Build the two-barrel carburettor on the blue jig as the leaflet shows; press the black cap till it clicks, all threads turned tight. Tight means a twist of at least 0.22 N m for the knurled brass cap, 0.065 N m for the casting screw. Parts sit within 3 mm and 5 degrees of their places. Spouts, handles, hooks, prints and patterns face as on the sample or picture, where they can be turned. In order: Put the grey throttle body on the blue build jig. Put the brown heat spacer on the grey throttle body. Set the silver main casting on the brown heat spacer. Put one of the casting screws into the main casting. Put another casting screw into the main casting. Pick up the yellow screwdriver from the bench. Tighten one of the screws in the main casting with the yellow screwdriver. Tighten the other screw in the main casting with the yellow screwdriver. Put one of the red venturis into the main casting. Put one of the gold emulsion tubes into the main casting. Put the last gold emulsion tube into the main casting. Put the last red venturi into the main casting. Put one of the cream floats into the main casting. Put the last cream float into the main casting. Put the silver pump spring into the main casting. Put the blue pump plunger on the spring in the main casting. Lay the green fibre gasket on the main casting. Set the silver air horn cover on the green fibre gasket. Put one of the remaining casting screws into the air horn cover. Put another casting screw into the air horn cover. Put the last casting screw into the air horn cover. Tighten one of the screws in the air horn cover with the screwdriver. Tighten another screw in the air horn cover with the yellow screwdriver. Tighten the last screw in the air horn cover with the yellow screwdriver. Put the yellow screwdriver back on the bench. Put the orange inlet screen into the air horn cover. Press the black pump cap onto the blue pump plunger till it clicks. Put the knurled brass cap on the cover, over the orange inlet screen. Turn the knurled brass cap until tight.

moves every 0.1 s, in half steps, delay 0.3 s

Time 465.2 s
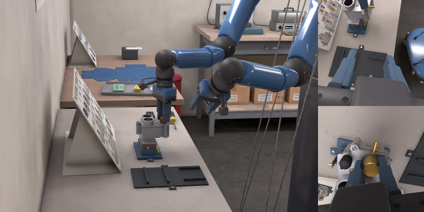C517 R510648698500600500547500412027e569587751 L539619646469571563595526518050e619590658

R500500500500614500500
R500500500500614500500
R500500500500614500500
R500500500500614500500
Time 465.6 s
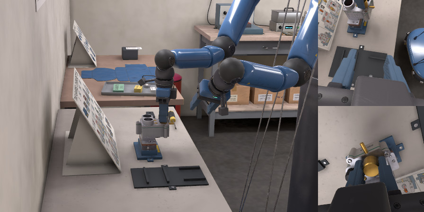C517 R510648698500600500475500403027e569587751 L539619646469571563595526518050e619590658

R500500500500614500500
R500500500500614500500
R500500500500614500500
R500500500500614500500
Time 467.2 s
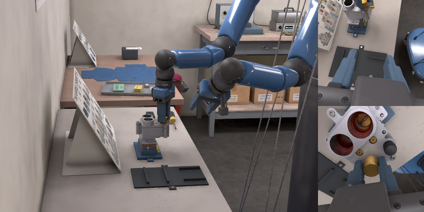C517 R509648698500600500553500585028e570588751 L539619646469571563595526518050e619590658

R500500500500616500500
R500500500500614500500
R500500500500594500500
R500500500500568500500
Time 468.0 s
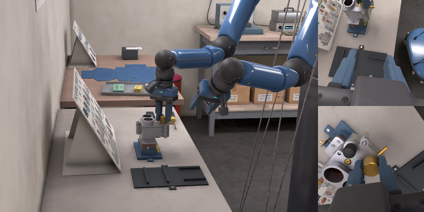C517 R509648698500600500584500446028e569587751 L539619646469571563595526518050e619590658

hold
R502498500500500500510
R502498500500500500508
hold
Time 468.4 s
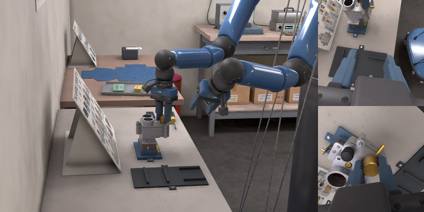C517 R509648698500600500579500439027e569587751 L539619646469571563595526518050e619590658

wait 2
R500500500
R500500502500494500500
R500500502500454500500
R500500500500414500500
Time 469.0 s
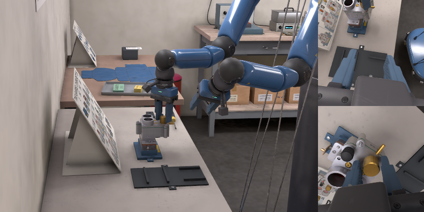C517 R510648698500600500579500439035e569587751 L539619646469571563595526518050e619590658

R500500500500396500500
R500500500500392500500
R500500500500390500500
R500498500500390500500
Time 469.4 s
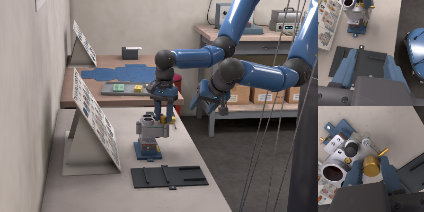C517 R509648698500600500598500478035e569587751 L539619646469571563595526518050e619590658

R500498500500390500500
R502500500500398500465
R502500500500438500500
R500500500500478498500
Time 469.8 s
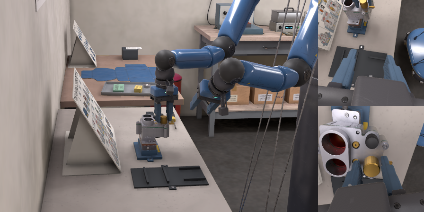C517 R509648698500600500582500557035e570587751 L539619646469571563595526518050e619590658

hold
R500500500500500500500
hold
hold
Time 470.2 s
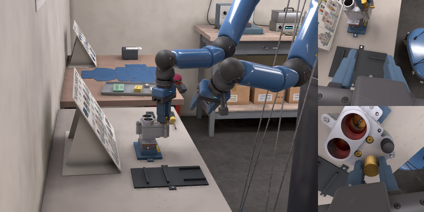C517 R510648698500600500554500584028e569587751 L539619646469571563595526518050e619590658

hold
R500500500500528500500
R500500500500556500500
R500500500500568500500
R500500500500568500500
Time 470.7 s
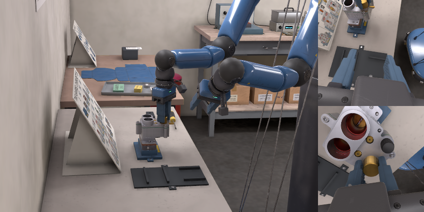C517 R510648698500600500561500580028e569587751 L539619646469571563595526518050e619590658

R500500502502566500500
R500500502502558500500
R500500500500542500500
R500500498500526500500
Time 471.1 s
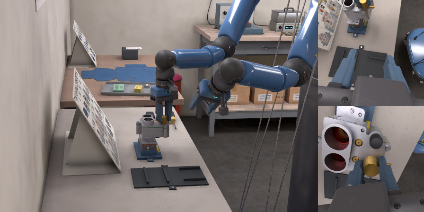C517 R509648698500600500591500542028e570588751 L539619646469571563595526518050e619590658

R500500500
hold
hold
R500500500500504500510
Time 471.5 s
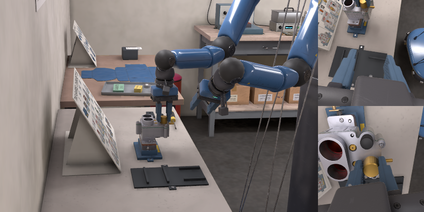C517 R509648698500600501597500523027e569587751 L539619646469571563595526518050e619590658

R500500500500504500507
hold
hold
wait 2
R502488500
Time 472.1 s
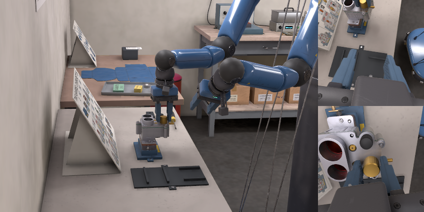C517 R509648698500600501598500522034e569587751 L539619646469571563595526518050e619590658

R502470500
R500462500
R500466500
R500474500
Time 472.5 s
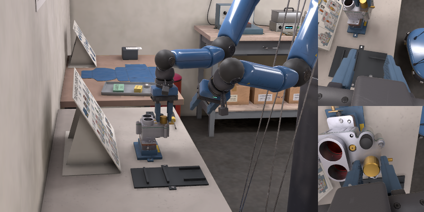C517 R510646698500600501598500521034e570588751 L539619646469571563595526518050e619590658

R500482500
R500488500
R500492500
R500494500
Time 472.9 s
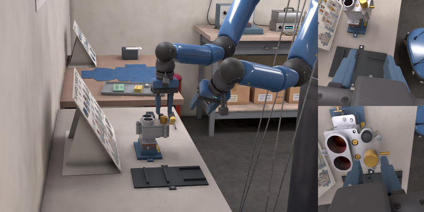C517 R510640698500600500598500521034e569587751 L539619646469571563595526518050e619590658

hold
hold
hold
R500496527500500500540 L500500500500500500540
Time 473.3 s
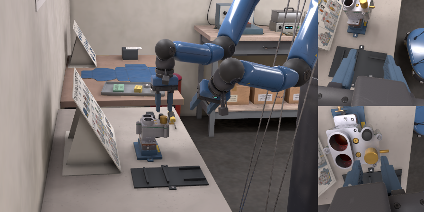C517 R509638698500600501598500521034e569587750 L539619646469571563595526518050e619590658

R497492555500500500540 L500500500500500500540
R495488585500500500540 L501498502500500500540
R494482606500500500540 L501498502500500500540
R494480616500500498540 L500498502500500500533
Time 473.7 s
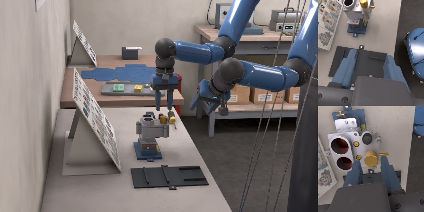C517 R509637704500600501598500521039e571589754 L539619646469571564595526518050e619590658

R492482615
R493484603500500500500 L500500500
R495486585
R497490561
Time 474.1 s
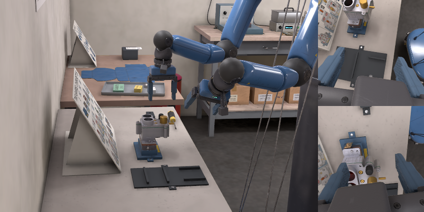C517 R508633728500600500598500521094e575594766 L539619646469571564595526518090e618590658

R498494541
R498496526
R498498516
R500498510
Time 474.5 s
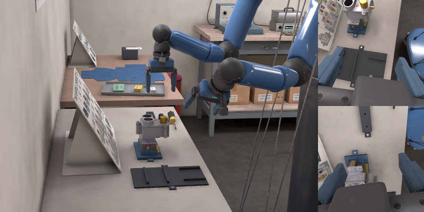C517 R507631742500600500598500521094e578596771 L539619646469571564595526518094e618590658

R501498506
hold
hold
hold
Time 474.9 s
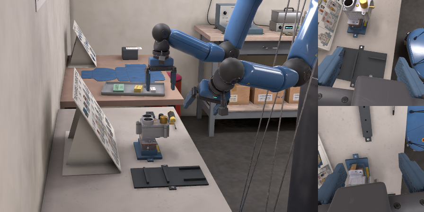C517 R506631745500600500598500521094e578596772 L539619646469571564595526518094e618590658

hold
hold
hold
hold
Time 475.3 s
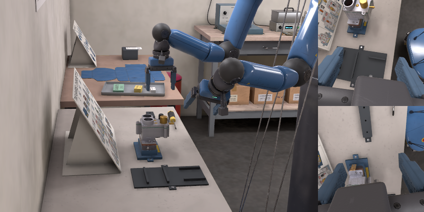C517 R507631745500600500598500521094e578596772 L539619646469571564595526518094e618590658

hold
hold
hold
hold
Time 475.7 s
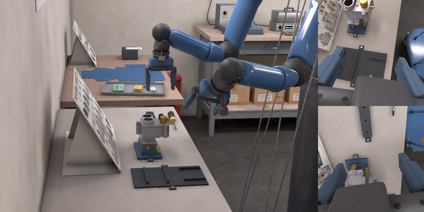C517 R507631745500600500598500521094e578596772 L539619646469571564595526518094e618590658

done
